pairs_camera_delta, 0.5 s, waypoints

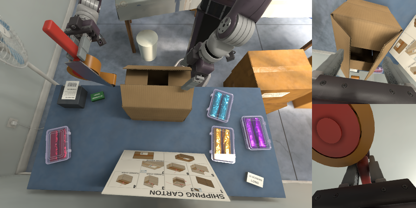R -249 -150 464, -3 94 -35, 98 -3 -18, 26. L 110 -109 557, -37 32 87, -3 94 -35, 94. Base. Camera 825, -2 -34 -94

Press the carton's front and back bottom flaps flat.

R: position x=+3 y=+6 z=+16 rotation rx=+0.0 ry=+0.2 rz=+0.5 grip=-26 | L: position x=-2 y=+6 z=+20 rotation rx=-0.1 ry=+2.6 rz=-0.9 | base forward=+0 left=+0 turn_left=+0.0
